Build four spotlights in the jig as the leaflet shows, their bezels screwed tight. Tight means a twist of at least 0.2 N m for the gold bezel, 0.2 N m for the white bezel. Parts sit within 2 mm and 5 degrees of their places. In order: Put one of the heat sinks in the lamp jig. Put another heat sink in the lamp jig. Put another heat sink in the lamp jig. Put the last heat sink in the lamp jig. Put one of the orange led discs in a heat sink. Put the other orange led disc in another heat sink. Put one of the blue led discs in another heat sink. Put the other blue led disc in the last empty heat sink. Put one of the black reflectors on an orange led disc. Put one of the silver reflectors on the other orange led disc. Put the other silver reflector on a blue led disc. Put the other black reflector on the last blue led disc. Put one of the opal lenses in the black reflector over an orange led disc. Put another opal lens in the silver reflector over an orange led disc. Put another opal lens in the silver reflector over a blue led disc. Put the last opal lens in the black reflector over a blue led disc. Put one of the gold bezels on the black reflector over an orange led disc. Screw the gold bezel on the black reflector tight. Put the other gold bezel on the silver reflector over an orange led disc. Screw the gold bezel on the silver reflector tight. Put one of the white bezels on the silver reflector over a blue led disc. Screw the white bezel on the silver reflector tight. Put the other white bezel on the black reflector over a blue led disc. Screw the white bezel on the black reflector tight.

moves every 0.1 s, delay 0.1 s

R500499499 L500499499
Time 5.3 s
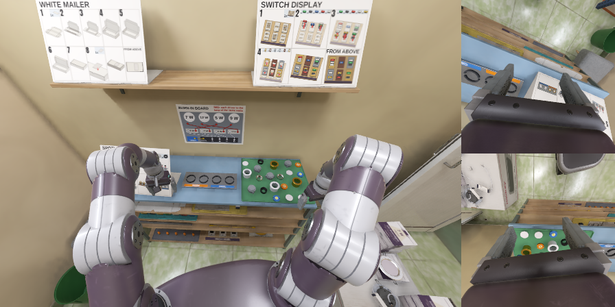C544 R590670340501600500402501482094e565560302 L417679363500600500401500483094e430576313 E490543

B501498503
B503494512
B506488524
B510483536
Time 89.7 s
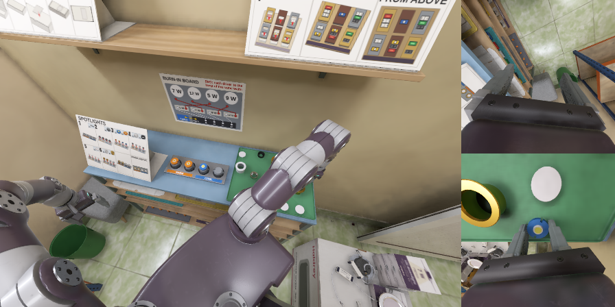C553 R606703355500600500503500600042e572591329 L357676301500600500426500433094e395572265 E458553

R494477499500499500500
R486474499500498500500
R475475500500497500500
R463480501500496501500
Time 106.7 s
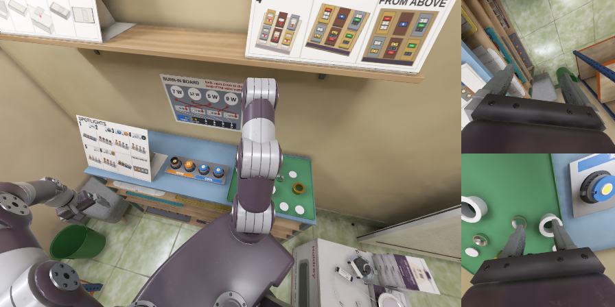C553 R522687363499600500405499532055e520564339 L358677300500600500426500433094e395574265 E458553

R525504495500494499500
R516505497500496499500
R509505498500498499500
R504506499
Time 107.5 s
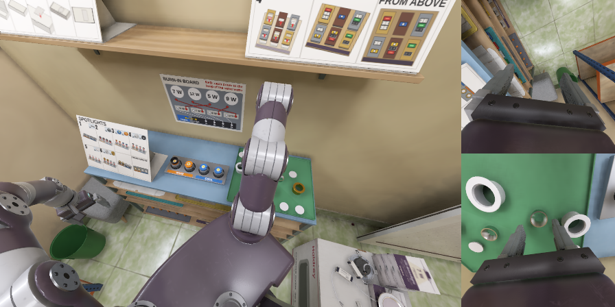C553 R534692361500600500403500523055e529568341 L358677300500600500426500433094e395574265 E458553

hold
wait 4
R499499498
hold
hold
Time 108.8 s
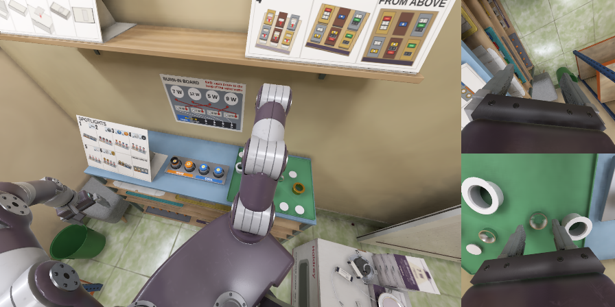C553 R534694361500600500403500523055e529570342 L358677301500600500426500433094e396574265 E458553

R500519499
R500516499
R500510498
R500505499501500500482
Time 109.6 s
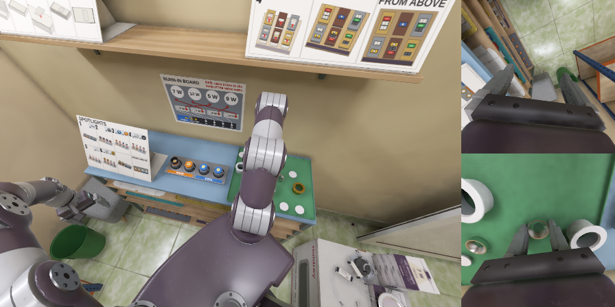C553 R534704361500600500403500523042e530578347 L358677301500600500426500433094e396574265 E458553

R500497498
R500492498
R500487499
R499483500
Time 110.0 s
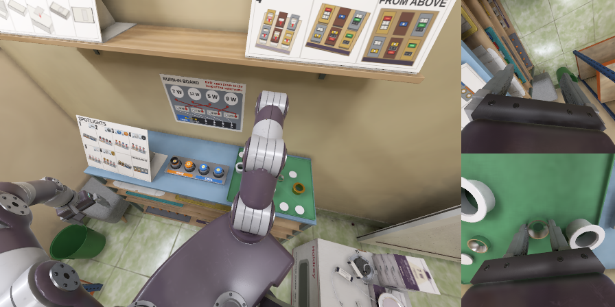C553 R534702360500600500403500523042e530577346 L358677300500600500426500433094e395574264 E458553

R494478500
R487475501
R475477503
R464481504
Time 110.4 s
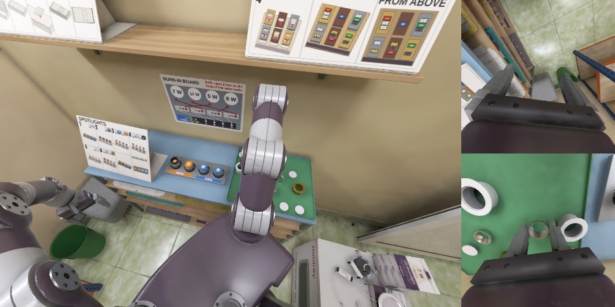C553 R530693361500600500403500523042e527570342 L358677300500600500426500433094e395574265 E458553

R452486506
R443490507
R437493509
R433495509
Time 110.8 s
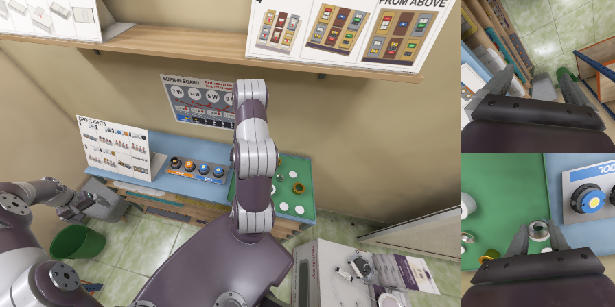C553 R506687365501600500403501523042e508565340 L358677300500600500426500433094e396574265 E458553

R431497509500500501500
R430497509
R430497510
R431497509
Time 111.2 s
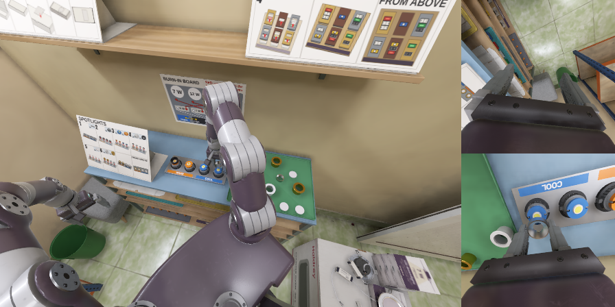C553 R481686369501600500403501523042e494567339 L358677300500600500426500433094e396574265 E458553

R434497508
R439497508
R449498507
R458500506
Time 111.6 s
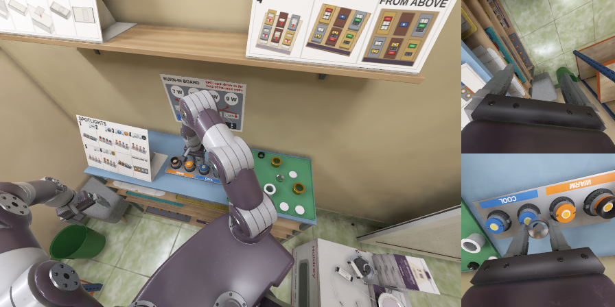C553 R452685374501600500403501523042e477574337 L358677300500600500426500433094e396574264 E458553

R469501504
R479503502
R489504501
R494504501
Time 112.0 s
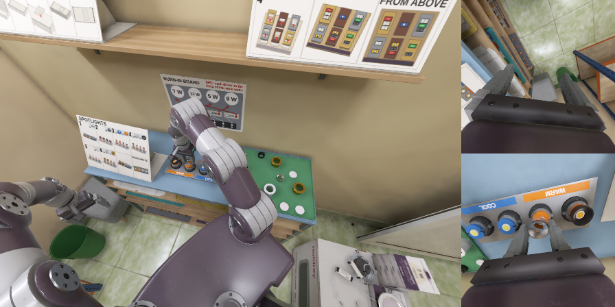C553 R443686375500600500403500523042e472578337 L358677300500600500426500433094e396574264 E458553

R498505500
R500506499
R501505499
R501503499
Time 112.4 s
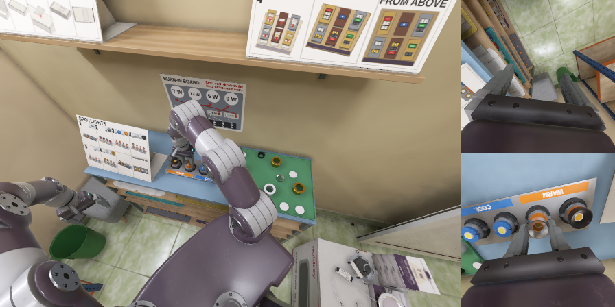C553 R442689375500600500403500523042e471581338 L358677300500600500426500433094e396574264 E458553

hold
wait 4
R501499500
hold
hold
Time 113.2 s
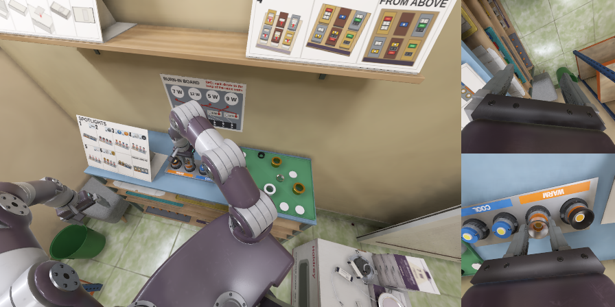C553 R442689375500600500403500523042e471581338 L358677300500600500426500433094e396574264 E458553

hold
R501502500
R501505500
R501505500
R500504499
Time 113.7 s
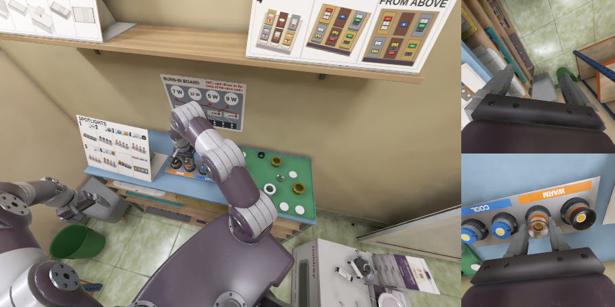C553 R442691376500600500403500523042e470582338 L358677300500600500426500433094e396574264 E458553

R500503499
R501503498
hold
hold
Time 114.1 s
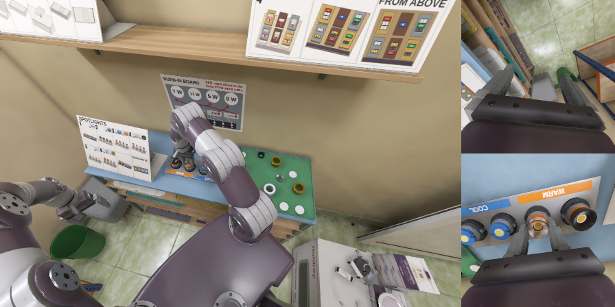C553 R442692376500600500403499523042e470583339 L358677300500600500426500433094e396574265 E458553

R501500499
R501497499
R501495499
R501495499
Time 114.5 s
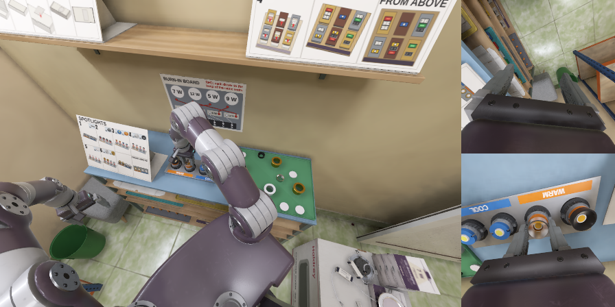C553 R442691375500600500403500523042e471582338 L358677300500600500426500433094e396574264 E458553

hold
R501498499
hold
hold
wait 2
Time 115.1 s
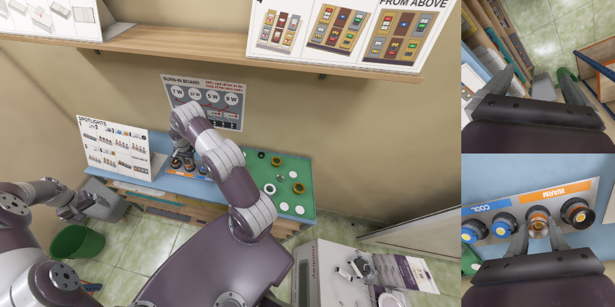C553 R442690375500600500403500523042e471581338 L358677300500600500426500433094e396574264 E458553

hold
R500500498
R500501498
R500502498
R500503499
R501503499
